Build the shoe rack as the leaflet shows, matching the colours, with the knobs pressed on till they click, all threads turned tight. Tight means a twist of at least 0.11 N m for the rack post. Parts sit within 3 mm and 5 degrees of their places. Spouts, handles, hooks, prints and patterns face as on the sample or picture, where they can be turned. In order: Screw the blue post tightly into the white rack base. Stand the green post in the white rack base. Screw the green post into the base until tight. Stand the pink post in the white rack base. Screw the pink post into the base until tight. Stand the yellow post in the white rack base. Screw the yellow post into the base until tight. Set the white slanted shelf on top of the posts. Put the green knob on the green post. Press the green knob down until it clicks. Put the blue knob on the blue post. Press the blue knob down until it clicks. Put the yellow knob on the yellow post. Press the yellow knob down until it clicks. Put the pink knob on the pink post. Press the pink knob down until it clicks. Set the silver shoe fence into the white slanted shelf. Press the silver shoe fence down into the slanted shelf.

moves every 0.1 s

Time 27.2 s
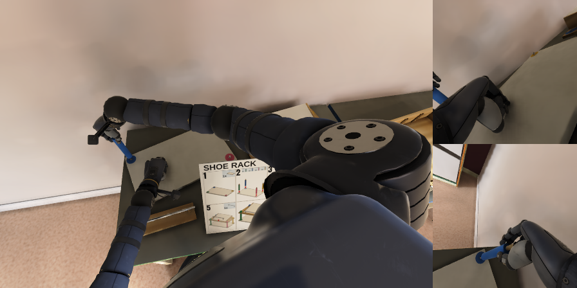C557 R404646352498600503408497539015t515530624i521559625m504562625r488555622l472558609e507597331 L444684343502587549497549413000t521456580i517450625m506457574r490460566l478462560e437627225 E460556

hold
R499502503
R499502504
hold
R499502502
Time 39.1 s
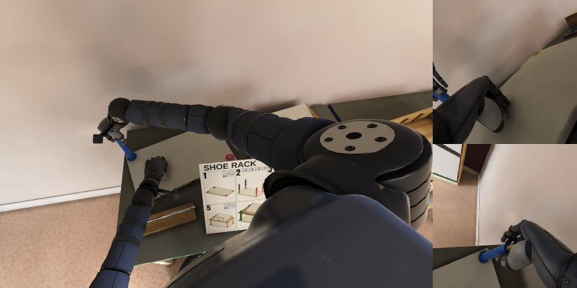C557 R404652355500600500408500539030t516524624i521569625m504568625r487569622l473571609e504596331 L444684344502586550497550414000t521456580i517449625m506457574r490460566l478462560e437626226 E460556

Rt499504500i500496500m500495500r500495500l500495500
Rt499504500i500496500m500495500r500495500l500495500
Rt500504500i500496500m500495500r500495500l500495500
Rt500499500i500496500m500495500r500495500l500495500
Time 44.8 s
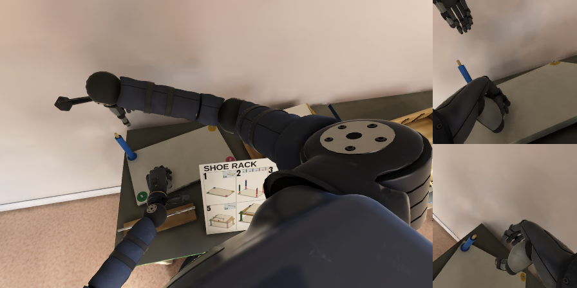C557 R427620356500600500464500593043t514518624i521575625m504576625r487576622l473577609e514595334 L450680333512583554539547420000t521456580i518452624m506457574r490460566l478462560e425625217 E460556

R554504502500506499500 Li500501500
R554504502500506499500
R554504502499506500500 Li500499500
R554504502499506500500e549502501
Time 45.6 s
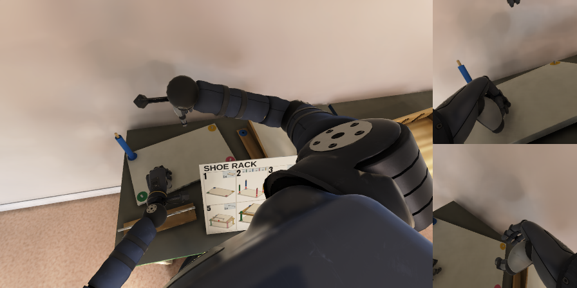C557 R474622358500600500483500598043t514518624i521575625m504576625r487576622l473577609e557598335 L450680333512583554538547420000t521456580i518455624m506457574r490460566l478462560e425625217 E460556

R553503502499506500500
R553503502499506500500
R553503502500506500500 L500500500
R553503502500506499500e554455490 Li499499500
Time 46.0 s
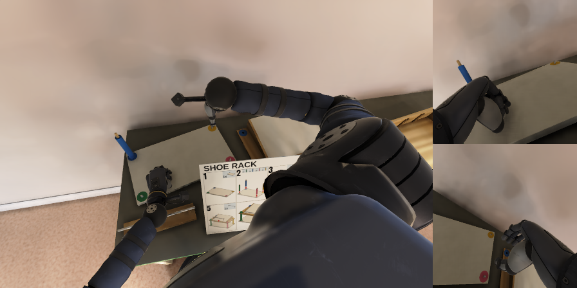C557 R495623358499600500490500600043t514518624i521575625m504576625r487576622l473577609e581588330 L450680333512583554538547420000t521456580i518453624m506457574r490460566l478462560e425625217 E460556

R552503502500506499500
R549502501500506500500
R545502500500505500500
R544501500500505499500e511403499 Li500498501
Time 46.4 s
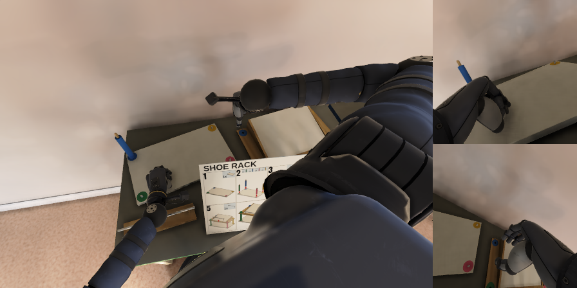C557 R517625359499600500499500600043t514518624i521575625m504576625r487576622l473577609e598557326 L450680333512583554538547420000t521456580i518454624m506457574r490460566l478462560e424625217 E460556

R546501500500505499500e499407495
R550501500500506500500
R553502498500507500500
R554502497500507500500
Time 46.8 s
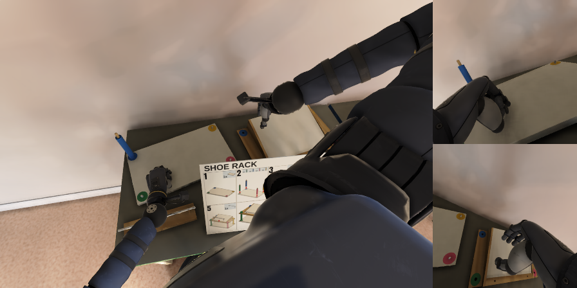C557 R539626358500600500508500600043t514518624i521575625m504576625r487576622l473577609e597522322 L451680333512583554538547420000t521456580i518452624m506457574r490460566l478462560e425625217 E460556

R554502496500506500500
R553502495500506500500
R553502494499506499500
R553502493499506499500
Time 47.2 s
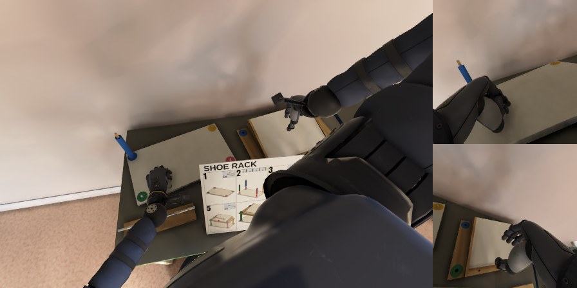C557 R565627356500600500518500598043t514518624i521575625m504576625r487576622l473577609e597510313 L450680333512583554538547420000t521456580i518452625m506457574r490460566l478462560e425625217 E460556

R553503491500506499500
R552503489500507500500
R552503487500507500500e509495479
R552502486500506499500e509497479
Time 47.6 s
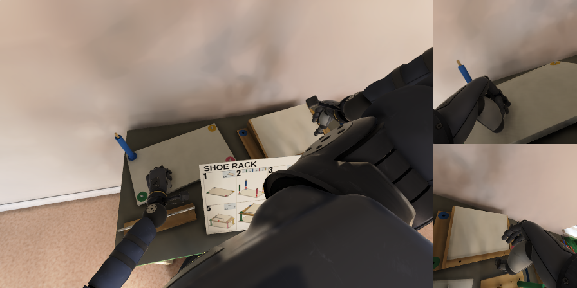C557 R588628351499600500528500596043t514518624i521575625m504576625r487576622l473577609e601506303 L450680333512583554538547420000t521456580i518452625m506457574r490460566l478462560e425625217 E460556

R551502485500506499500e511500477
R551502485500506500500e515504470
R551503485500506500500e516508467
R551503485500506499500e514509470
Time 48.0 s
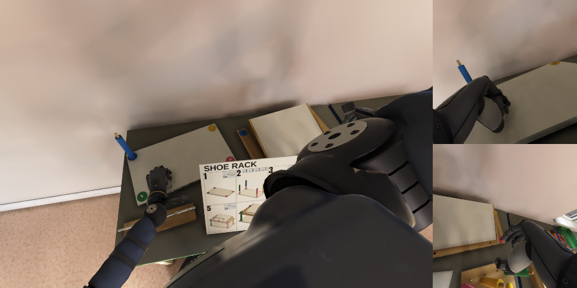C557 R611629344499600500536500593043t514518624i521575625m504576625r487576622l473577609e607508290 L450680333512583554538547420000t521456580i518452625m506457574r490460566l478462560e425625217 E460556

R551502486500506499500
R551502486500507500500
R551503486500507500500
R549506486500506499500
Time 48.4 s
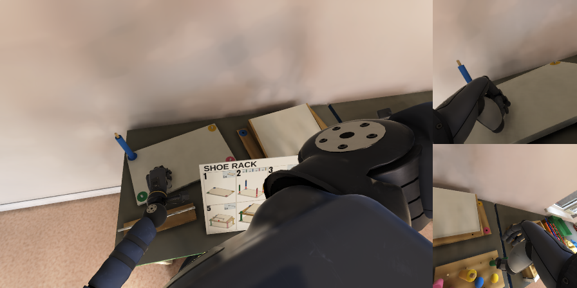C557 R634631338499600500546500589043t514518624i521575625m504576625r487576622l473577609e613514277 L450680333512583554538547420000t521456580i518452625m506457574r490460566l478462560e425625217 E460556

R546511487499505499500
R533515491500504500500
R516518496500503500500
R504514499
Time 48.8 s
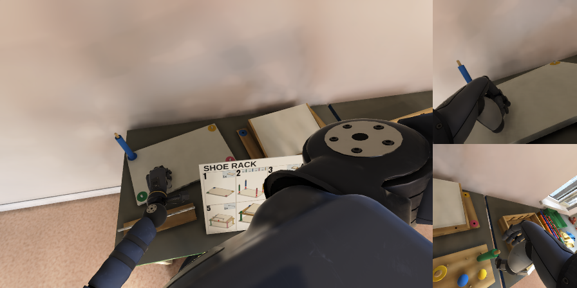C557 R648637333499600500551500586043t514518624i521575625m504576625r487576622l473577609e616524272 L450680333512583554538547420000t521456580i518452625m506457574r490460566l478462560e424625217 E460556

R500506501
hold
hold
hold
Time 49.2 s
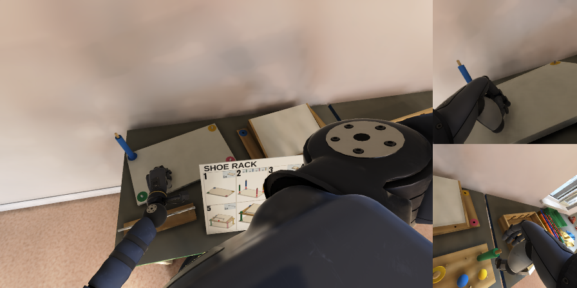C557 R649639333500600500551500586043t514518624i521575625m504576625r487576622l473577609e617525272 L450680333512583554538547420000t521456580i518452625m506457574r490460566l478462560e425625217 E460556

hold
hold
R500498499
R501497497
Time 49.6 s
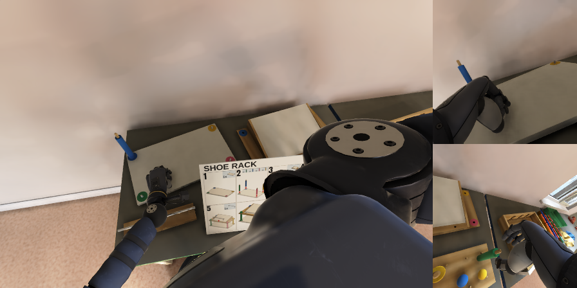C557 R649638333500600500551500586043t514518624i521575625m504576625r487576622l473577609e617525272 L450680333512583554538547420000t521456580i518452625m506457574r490460566l478462560e425625217 E460556

hold
hold
hold
R500502501
